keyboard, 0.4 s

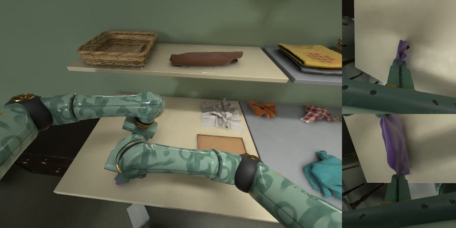R -161 459 182, -40 89 21, 90 43 -9, 3. L -149 461 309, -41 91 5, 90 42 -10, 3. Base. Head 6 46. Camera 1406, 0 72 70, 100 0 0

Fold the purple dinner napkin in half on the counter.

R> d5 f3 s1 z2 L> d4 f4 s1 z2
